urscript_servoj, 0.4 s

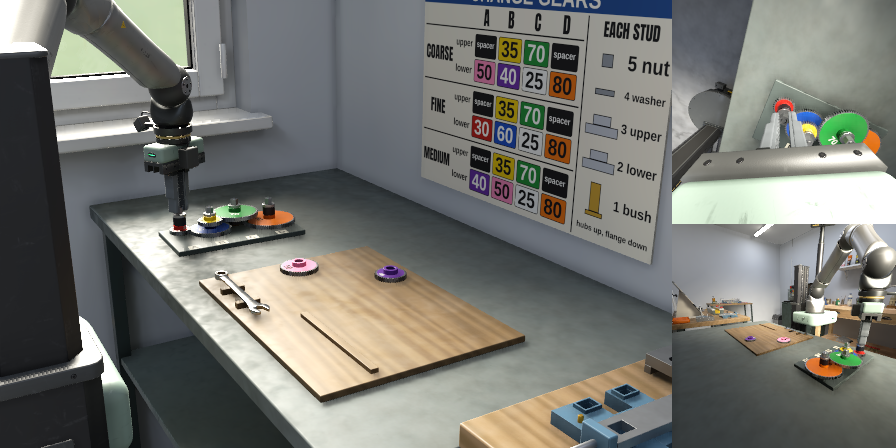R joints 23 48 -22 81 20 55 101, 526 -367 70, 0 1 -100, 48 -88 -1, 12. Torso joints 511. Base. Camera -875 54 506, 84 -45 -32, -48 -88 -1
servoj([0.4031, 0.8373, -0.3903, 1.4119, 0.3530, 0.9677, 1.7661])
rq_move(227)
set_torso([0.511])
set_base([0.000, 0.000, 0.0000])

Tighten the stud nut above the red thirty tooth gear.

servoj([0.2972, 0.8786, -0.5691, 1.4124, 0.5125, 1.0051, 2.4350])
rq_move(255)
